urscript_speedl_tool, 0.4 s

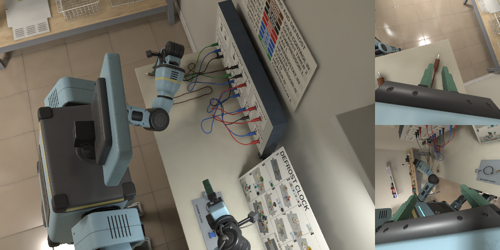R 57 1236 325, -23 55 81, 38 81 -45, 110. L -188 1575 1019, -49 87 10, 20 1 98, 23. Base. Camera 1623, -2 91 42, 100 2 0

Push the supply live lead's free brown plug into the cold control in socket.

speedl(in_tool([0.000, 0.000, 0.000, 0.00, 0.00, 0.00]), a=5) # right
rq_move(0) # right
speedl(in_tool([0.000, -0.001, 0.011, -0.01, 0.00, 0.02]), a=5) # left
rq_move(202) # left
set_base([0.000, 0.000, 0.000])
